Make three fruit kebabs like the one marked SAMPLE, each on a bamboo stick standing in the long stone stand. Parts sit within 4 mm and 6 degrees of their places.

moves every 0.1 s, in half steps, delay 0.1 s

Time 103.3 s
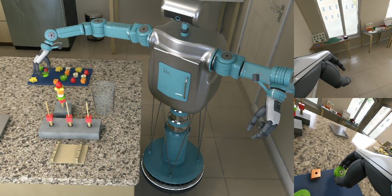C538 R357730593512599488430500429032t515521624i522567625m504568625e432682645 L600676429451587493487500599014t515473624i515433625m507456574e662672504

R535410446500496500500
R541420435500494500500
R546428426500494500500
R548438419500494500500
R550446414499494498500
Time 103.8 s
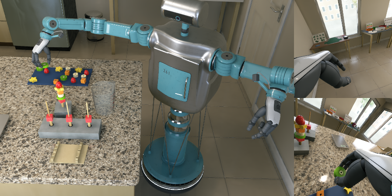C538 R366707579512599489433500426032t515521624i522567625m504568625e431678643 L600676429451587493487500599014t515473624i515433625m507456574e662672504

R553452411499494498500
R555460410500492500500e490490457
R557464409500492500500e490488452
R557468409500492500500t502506499m500497499e489488444
R556474407500492500500
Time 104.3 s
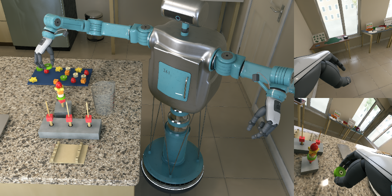C538 R380695555513599490437500422032t515521624i522567625m504568625e428676632 L600676429451587493487500599014t515473624i515433625m507456574e662672504

R557478405499492498500
R559480404499494498500
R559484404498494501500
R559488404498492501500
R557494405500492500500
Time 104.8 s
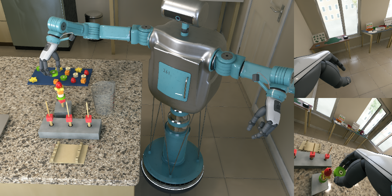C538 R395689530513599491442500418031t516521624i522567625m504568625e427674614 L600676429451587493487500599014t515473624i515433625m507456574e662672504

R557498405500492500500t499507499i499496499e511484425
R559502404500494500500
R560506406498494501500
R554518412498494501500
R546530424500494500500
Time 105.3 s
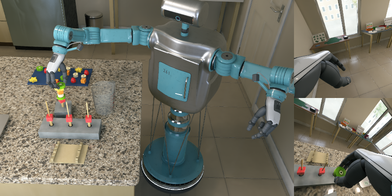C538 R410689505514599492448500415031t515521624i521567625m504568625e430672594 L600676429451587493487500599014t515473624i515433625m507456574e662672504

R531530447500496500500
R516522475
R504512494
R500506500
hold
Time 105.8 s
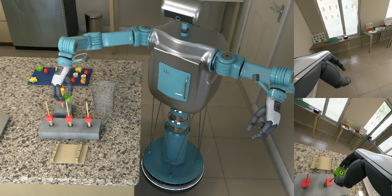C538 R417695494514599492450500413031t515521624i521567625m504568625e433674585 L600676429451587494487500599014t515473624i515433625m507456574e662672504

hold
R500500500
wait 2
R499508498
R499518498
R499520498501500502500
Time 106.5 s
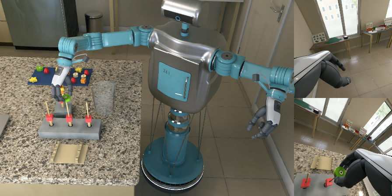C538 R417696493514599492450500413031t515521624i521567625m504568625e433674585 L600676429451587494487500599014t515473624i515433625m507456574e662672504

R499516498
R500508500
hold
hold
hold
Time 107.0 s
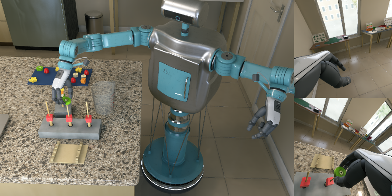C538 R417699493513599492450500413031t515521624i521567625m504568625e433676586 L600676429451587494487500599014t515473624i515433625m507456574e662672504

R500528500
R500560500
R500582500
R500584500
R500568500e498528511
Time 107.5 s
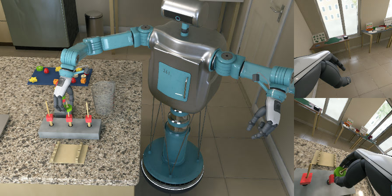C538 R417711493513599492450500413031t515521624i521567625m504568625e432681587 L600676429451587494487500599014t515473624i515433625m507456574e662672504

R500546500e498516507
R500522500e500506504
R500510500
hold
hold
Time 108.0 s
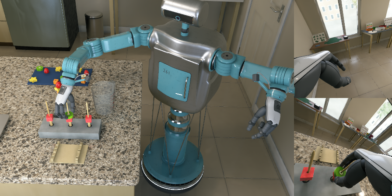C538 R417720493513599492450500413031t515521624i521567625m504568625e432686589 L600676429451587494487500599014t515473624i515433625m507456574e662672504

hold
R500498500t500503500i500498500m500499500
Rt501500500i500499500m500499500
R500496500t500499500i500501500m500501500
R500490500t500499500i500502500m500502500
R500468500t500498500i500503500m500503500
R500440500t500497500i500503500m500503500
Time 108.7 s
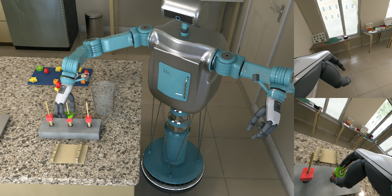C538 R417718493513599492450500413035t515519624i521569626m504569625e432685589 L600676429451587494487500599014t515473624i515433625m507456574e662672504

R500412500t500492500i500510500m500510500
R500396504t500487500i500515500m500515500
R494398524500502500500i500515500m500514500
R484412547500506500500t500494500
R473436575500510500500e480472559
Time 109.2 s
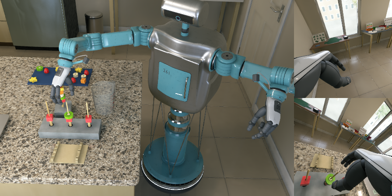C538 R416695496513599492449500414063t515507624i521585626m504585625e433676587 L600676429451587494487500599014t515473624i515433625m507456574e662672504

R468458594500514500500
R464480606502514499500
R463490609501514497500
R463500609499514498500
R465506608500516500500
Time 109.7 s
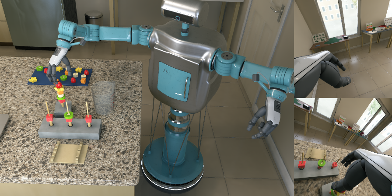C538 R407687522513599490439500421066t515506624i521587626m504587625e427673607 L600676429451587494487500599014t515473624i515433625m507456574e662672504

R465514608502516499500
R464518606502514499500
R463522604502514499500
R465526604500514500500
R465532604500514500500
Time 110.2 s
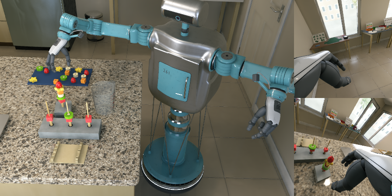C538 R398691550511599489429500430066t515506624i521587626m504587625e428676633 L600676429451587494487500599014t515473624i515433625m507456574e662672504

R465534604500514500500
R466540601502514499500
R466546599502514499500
R467552597500514500500
R468556594500512500500e544490564
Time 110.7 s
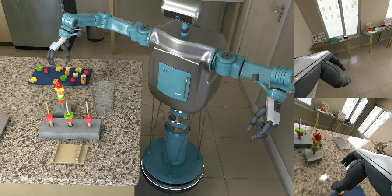C538 R389702576509599487421500439066t515506624i521587626m504587625e438675656 L600676429451587494487500599014t515473624i515433625m507456574e662672504

R472566588500512500500e543494554
R474574581500512500500
R476584571502510499500
R480590559502508499500
R487584537500506500500
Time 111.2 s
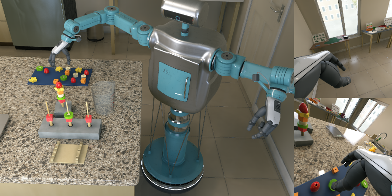C538 R383721598508599487415500447066t515506624i521587626m504587625e448672669 L600676429451587494487500599014t515473624i515433625m507456574e662672504

R493568520
R497542508
R499522503
R500508500
hold
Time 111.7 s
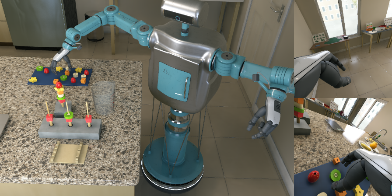C538 R381733602508599486414500449066t515506624i521587626m504587625e449672670 L600676429451587494487500599014t515473624i515433625m507456574e662672504

hold
R501512497t500504500i500498500m500497500
R501524497t500507500i500496500m500495500
R501534497
R501534497t500505500i500496500m500495500
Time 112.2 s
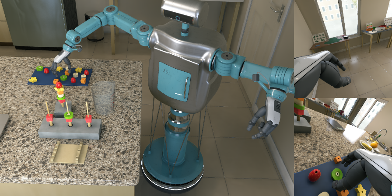C538 R381737601508599486414500449059t515510624i521585626m504583625e449672670 L600676429451587494487500599014t515473624i515433625m507456574e662672504

R502530499t500504500i500496500m500495500
R500520500t500504500i500495500m500495500
Rt500504500i500495500m500495500
Rt500504500i500495500m500495500
Rt500504500i500495500m500495500
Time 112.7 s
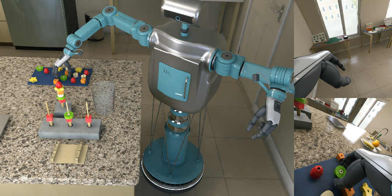C538 R382742601508599486414500449046t515516624i521578626m504576625e448673669 L600676429451587494487500599014t515473624i515433625m507456574e662672504

Rt500504500i500494500m500495500
Rt500504500i500494500m500495500
Rt500504500i500494500m500495500
Rt500499500i500494500m500499500
Ri500494500
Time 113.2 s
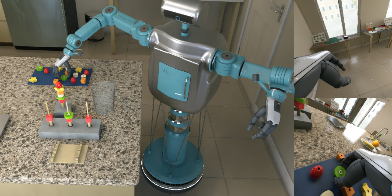C538 R382742601508599486414500449035t516520625i521570626m504570626e448673669 L600676429451587494487500599014t515473624i515433625m507456574e662672504

Rt500504499i500498499m500498499
Rt500509499i500498499
Rt500507499i500499499
R500486500
R500462500
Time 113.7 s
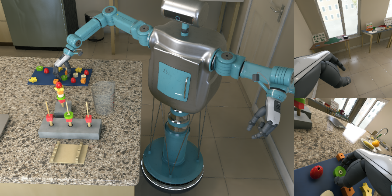C538 R382742601508599486414500449033t515521624i521569625m504570625e448673669 L600676429451587494487500599014t515473624i515433625m507456574e662672504

R502432495i500497499e511498511
R508408486500498500500m501498499e507502508
R516400470500496500500
R525404454500494500500m500498500
R534414438500492500500t501505499
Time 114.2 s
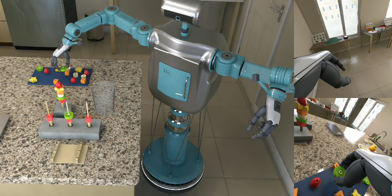C538 R384722597508599486415500448033t515521624i521569625m504569625e449672670 L600676429451587493487500599014t515473624i515433625m507456574e662672504

R540426426500488500500
R543436419499488498500t501506499
R546444414499488498500i500496499m500497499
R549452410500488500500
R552460407500486500500t500507499
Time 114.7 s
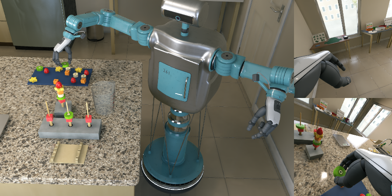C538 R395704577510599487420500440033t516521624i521569625m504569625e442674662 L600676429451587494487500599014t515473624i515433625m507456574e662672504

R553466404500486500500
R552470402500486500500
R552474402500486500500
R552478402500486500500e468500414
R554482402500486500500
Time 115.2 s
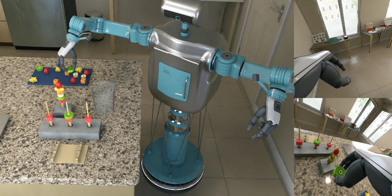C538 R408696551511599489429500430032t516522624i522569625m504569625e431677643 L600676429451587493487500599014t515473624i515433625m507456574e662672504

R554484402500486500500
R554488402499486498500
R554490402498486501500
R554494402498488501500
R554496402500488500500
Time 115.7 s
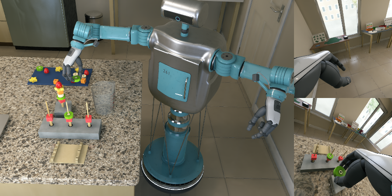C538 R422692525512599490438500422032t516522624i522569625m504569625e427676618 L600676429451587493487500599014t515473624i515433625m507456574e662673503

R553498400500486500500
R553502400498486501500
R552508407498486501500
R547512417498488501500e526494428
R534514438498492501500
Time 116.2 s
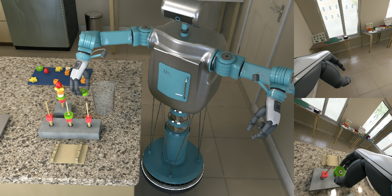C538 R436693500514599492448501415032t516522624i522569625m504569625e430675593 L600676429451587493487500599014t515473624i515433625m507456574e662673503

R519510467498496501500
R506508489
R501504497
hold
hold
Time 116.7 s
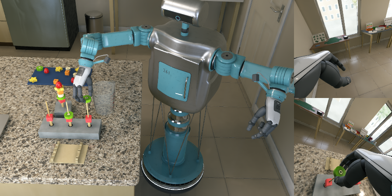C538 R439695493514599492450500413032t516522624i522569625m504569625e433675586 L600676429451587494487500599014t515473624i515433625m507456574e662672504

hold
hold
R498510501
R496518501502500499500
R496520501
R498514501
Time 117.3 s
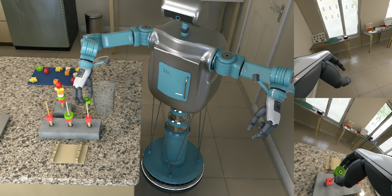C538 R439697494514599493450500413032t516522624i522569625m504569625e433676586 L600676429451587494487500599014t515473624i515433625m507456574e662672504

R500508500
hold
hold
R500530500
R500560500
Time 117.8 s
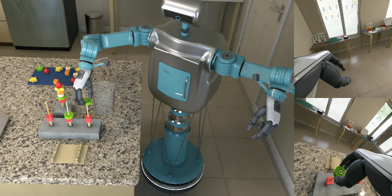C538 R439699494514599492450500413032t516522624i522569625m504569625e433677586 L600676429451587494487500599014t515473624i515433625m507456574e662672504

R500580500
R500582500
R502568499
R500546500
R500524500
